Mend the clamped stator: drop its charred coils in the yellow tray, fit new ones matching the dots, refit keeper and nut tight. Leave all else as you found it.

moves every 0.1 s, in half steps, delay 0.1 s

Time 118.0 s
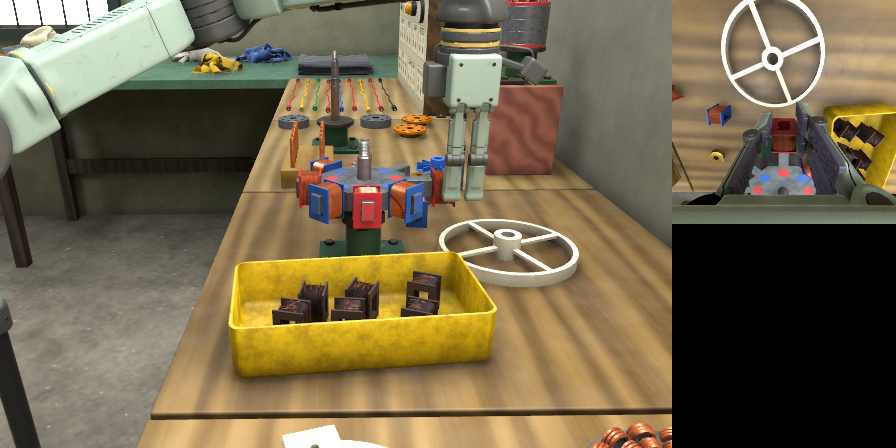C522 R539552418500600500503500400029e460504460

R475500500
R473500501
R477500500
R481500501
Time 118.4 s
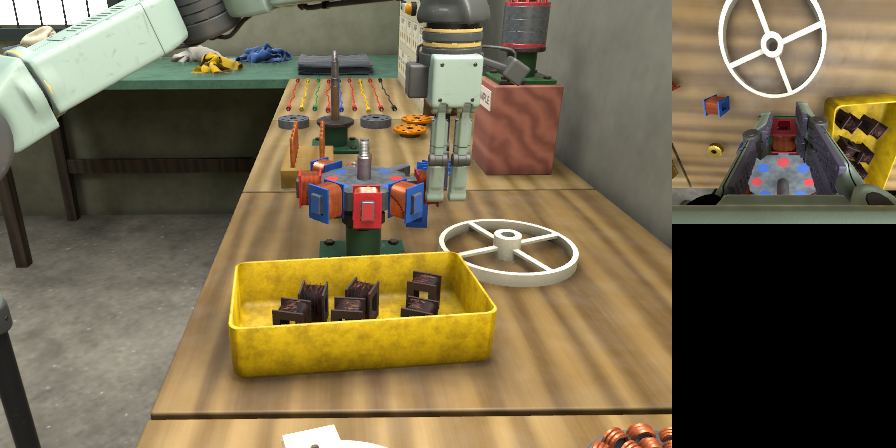C522 R534552417500600500503500400029e456503462

R490500499
hold
hold
R496500499500500500512
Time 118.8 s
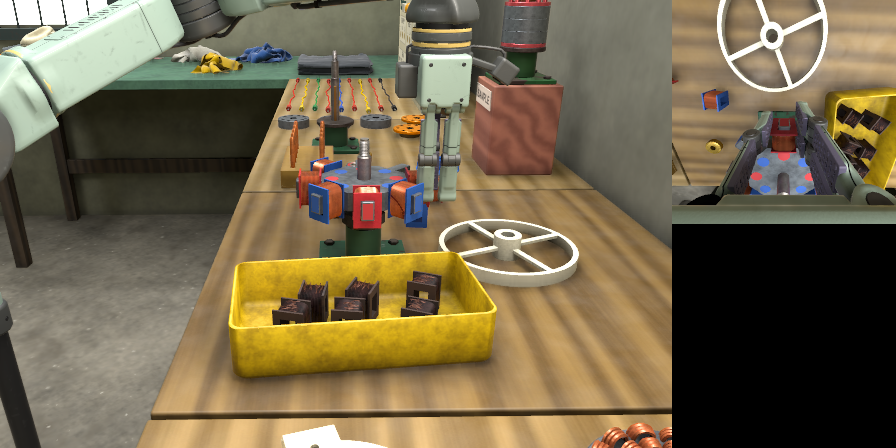C522 R532552417500600500503500400029e455503464

hold
hold
hold
hold
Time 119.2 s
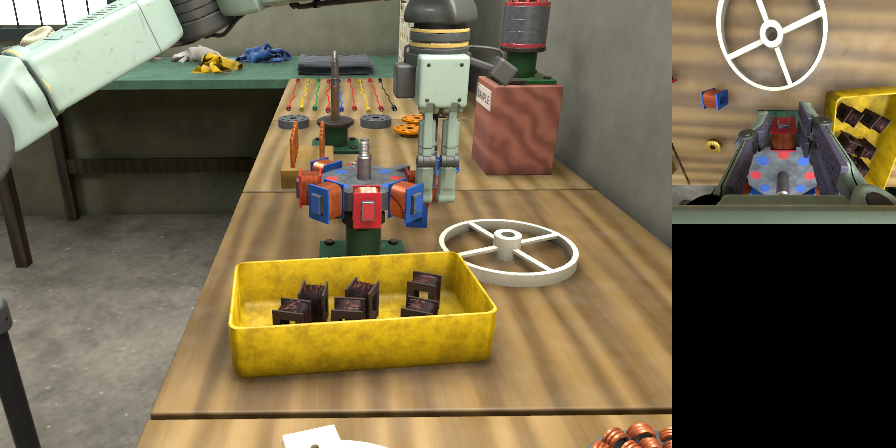C522 R531552417500600500503500400040e454503464

hold
R500490500
R500476500
R501458502
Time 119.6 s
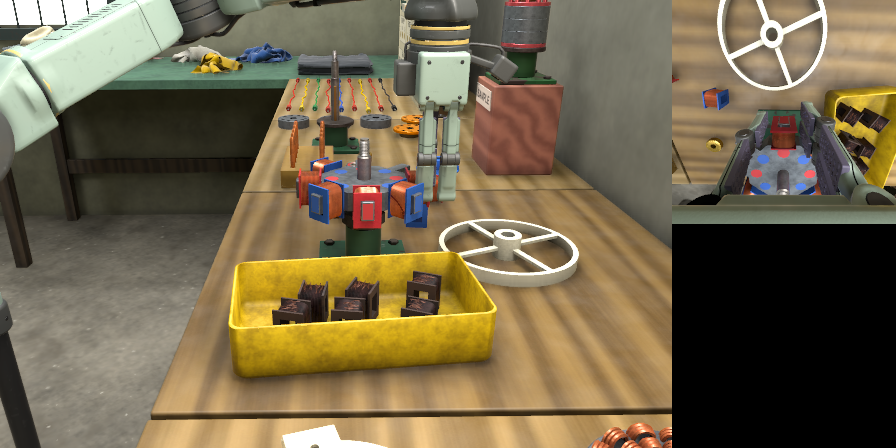C522 R531551417500600500503500400041e454502464

R502444507
R504448522500498500505
R511470544500492500500
R516496571499486502500
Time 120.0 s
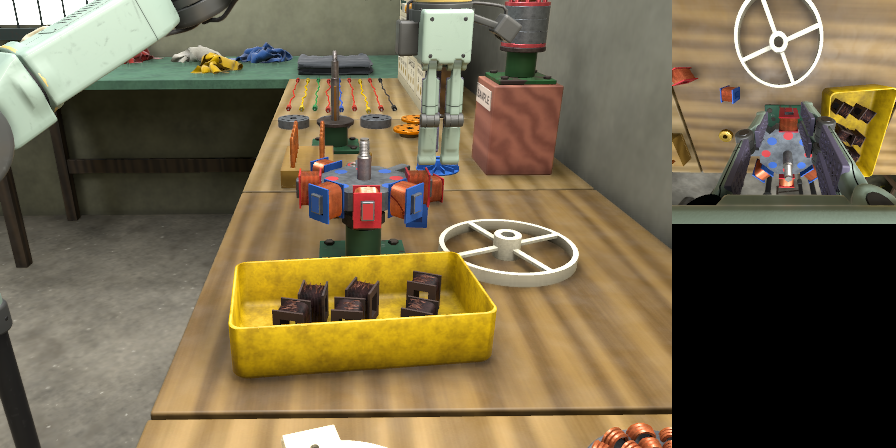C522 R532541420500600500504500400043e454498462

R521514591500484500500
R523524599500482500500
R523530599502480501500
R523536599502480501500
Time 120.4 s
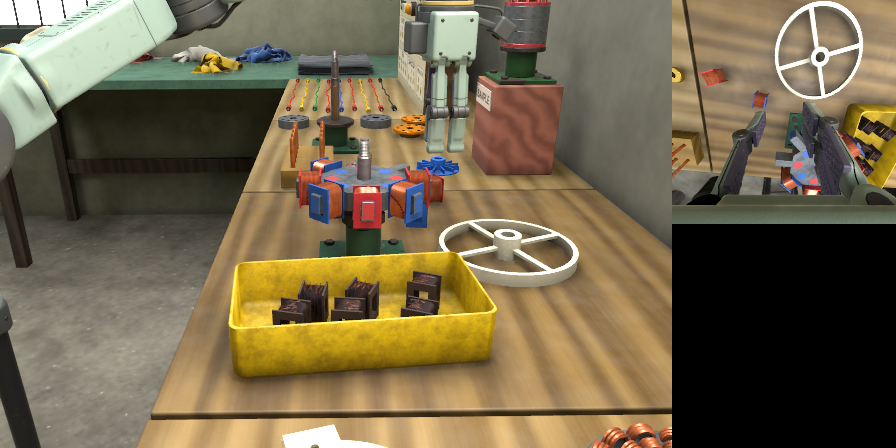C522 R536544439500600499516499401046e452500465

R522540595501482498500
R523544593501482498500
R523548593502482499500
R519546582502482501500
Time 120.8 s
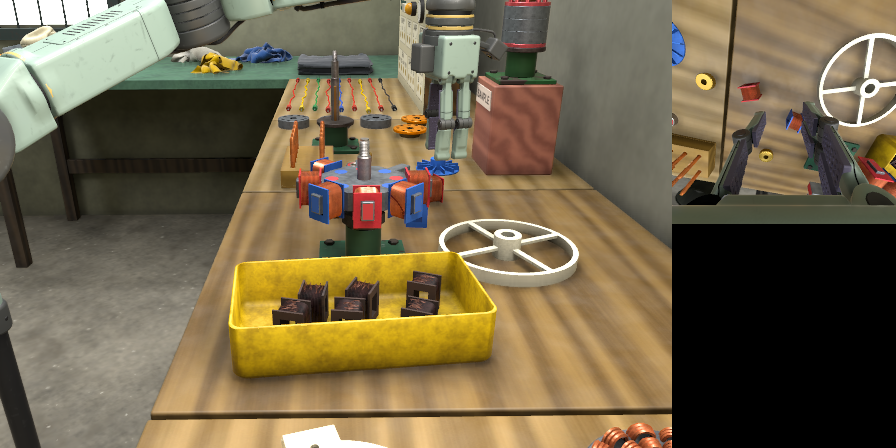C522 R541552460500600499530500405046e452506467

R517540569500484500500
R513530553501488498500
R509520536502494499500
R506510518502496499500
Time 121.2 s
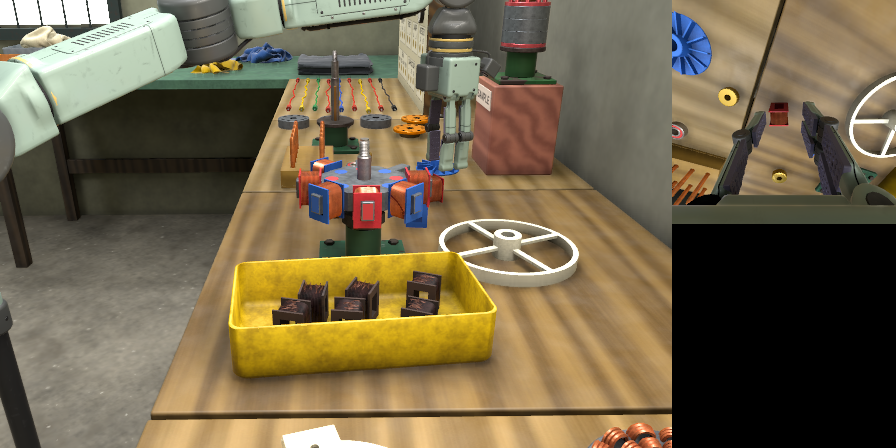C522 R544560474500600499540499408046e455511467

R502504507
R499500502500500500500
hold
hold
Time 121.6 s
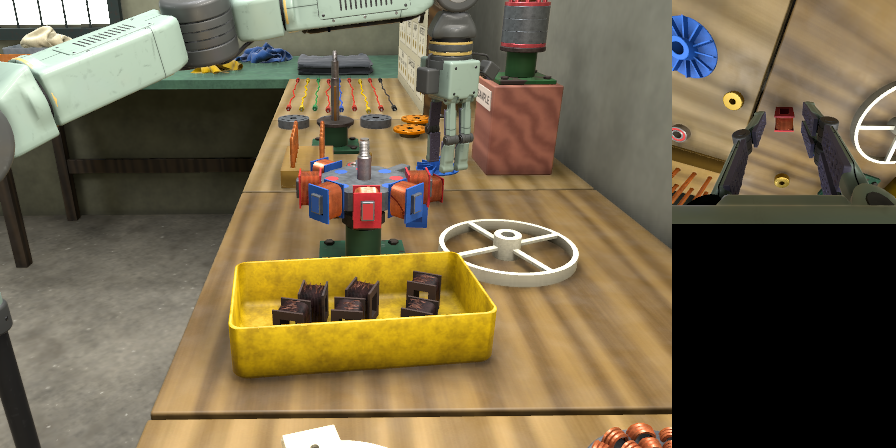C522 R545561475500600500541500409046e455512467

hold
hold
R500514500
R501530498
R501544498500502500500
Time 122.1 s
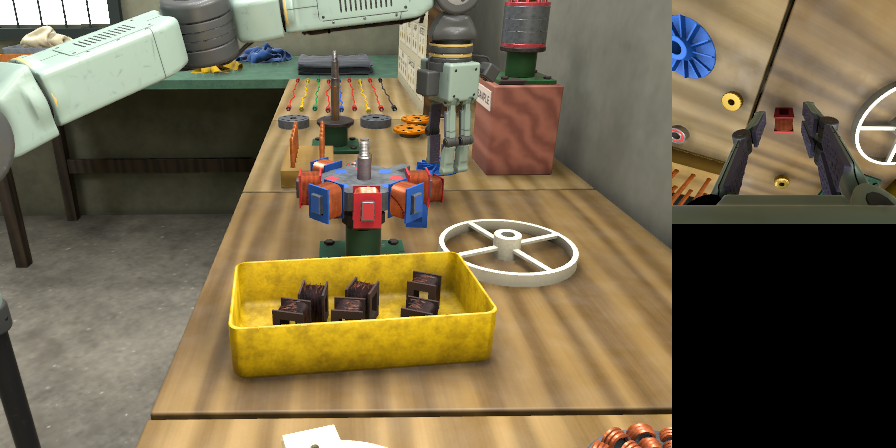C522 R545563475500600500540500408046e455512467

R500544500
R500538500
R500528500
R500516500
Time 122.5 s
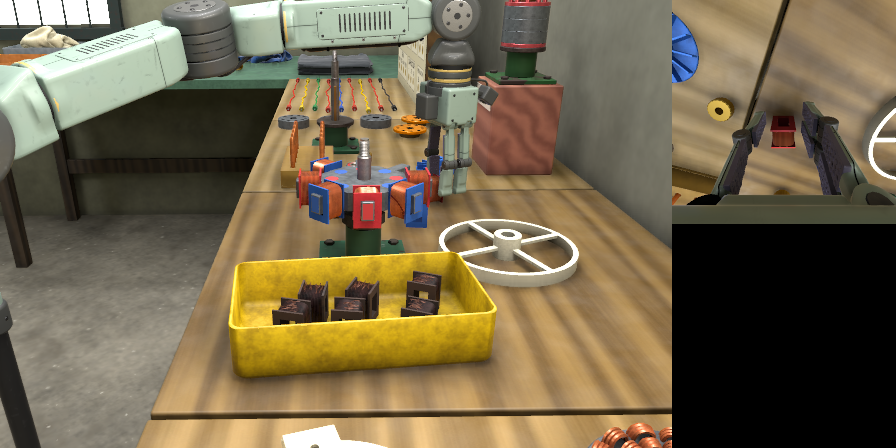C522 R545571475500600500539500408046e455516469

hold
hold
R500498500500500500474
hold
R500500500
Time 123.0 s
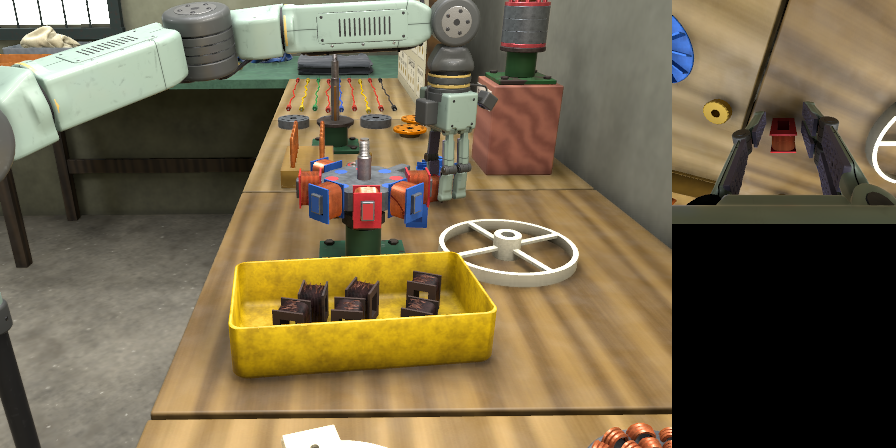C522 R545572475500600500540500408045e455517469

hold
hold
hold
hold
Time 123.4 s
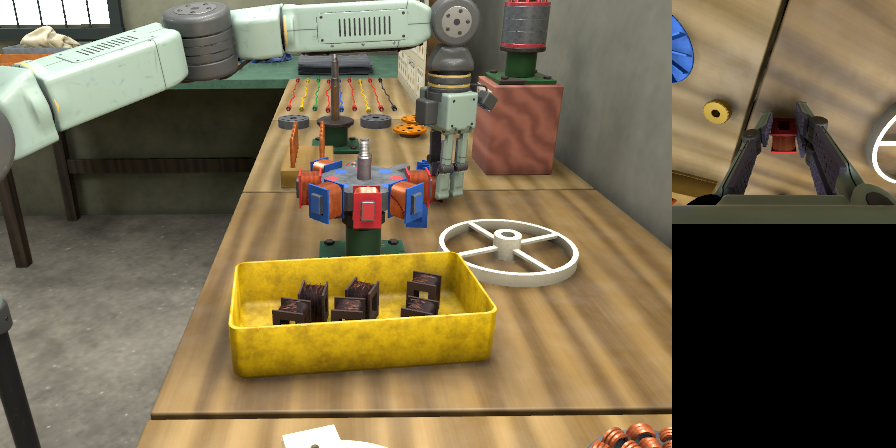C522 R545572475500600500540500408029e455517469

hold
hold
hold
R498484499
R495470497500498500500
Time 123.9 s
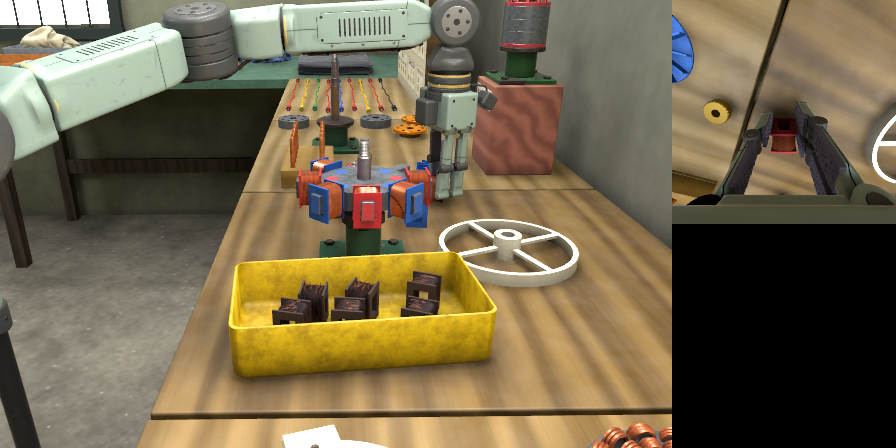C522 R545572475500600500540500408029e455517469

R485464488500486500500
R473468478500472500500
R467474475500466500500
R464476472500462500500
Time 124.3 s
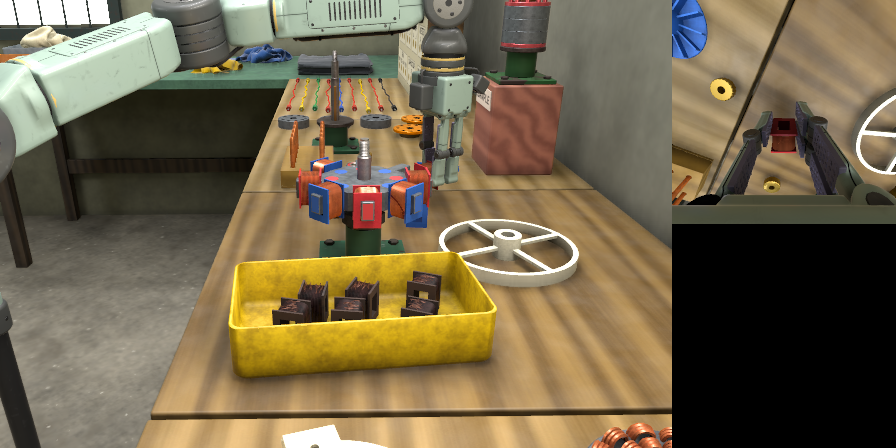C522 R541565472500600500552500414029e452513470

R464480472499462502500
R463480469498462501500
R463480469498462501500
R462478471500462500500
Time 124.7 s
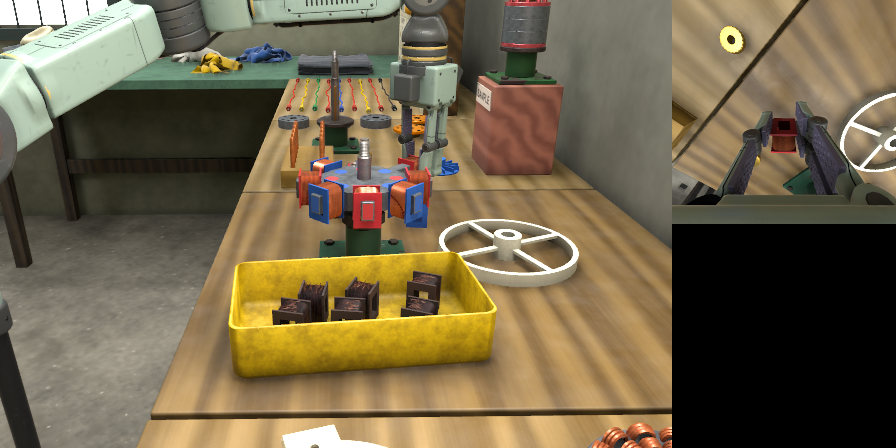C522 R533561465500600500573500432029e444508474

R464480472499462502500
R465480470499464502500
R465482470498464501500
R463482469498462499500e470492511
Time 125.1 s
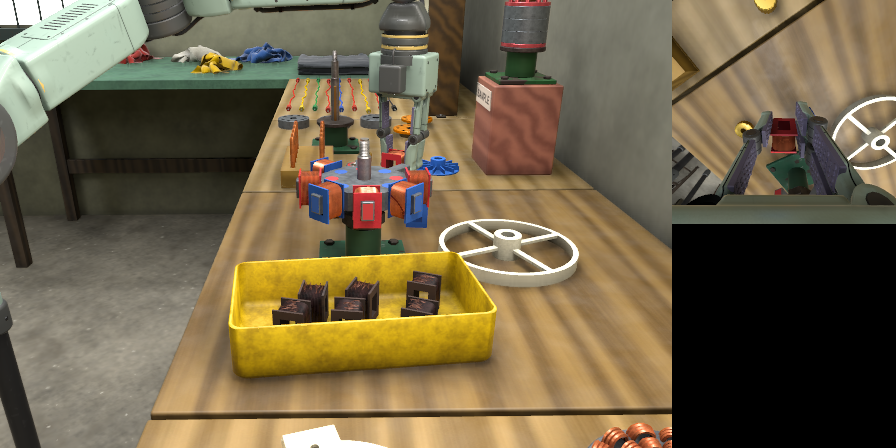C522 R525557459500600501589500454029e437503475

R460484471500460500500e471504515
R462486471500462500500e477500510
R461488469499462502500e474490505
R463488469499464502500e478496506
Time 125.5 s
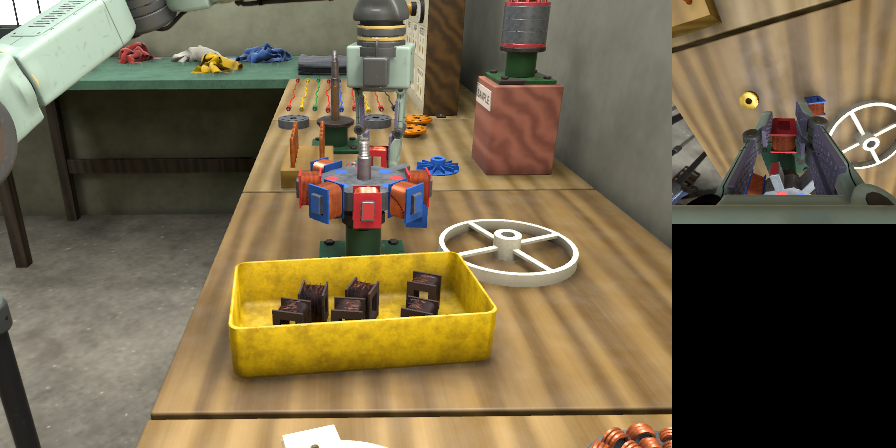C522 R517554453501600500598499481029e431501477

R469492475499470502500e483510510
R477498484498478501500e490510508
R488500491e493504504
R495498497500496500500
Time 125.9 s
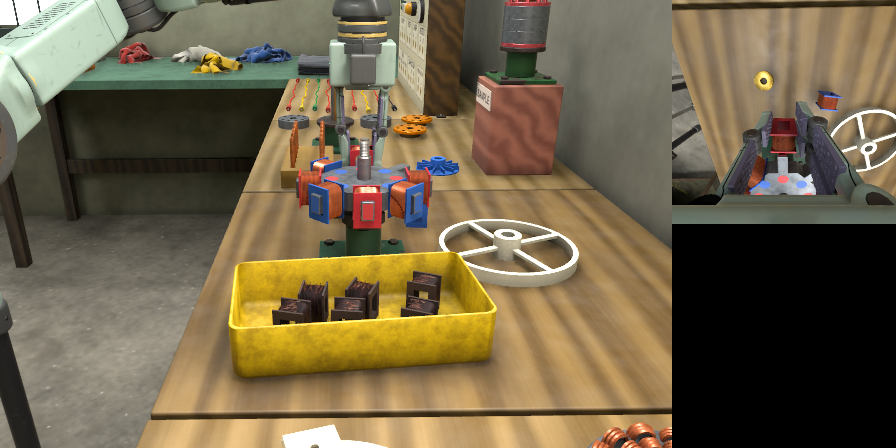C522 R511552448500600500600500501029e427502479

hold
hold
R502500492
R500500485500498500500
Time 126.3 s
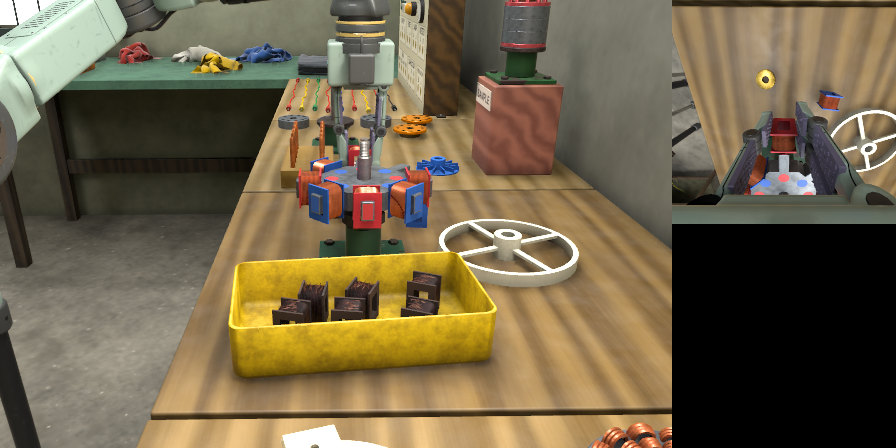C522 R511552448500600500600500502029e427502479

R501500482
R500500484
R501500482
R500498477
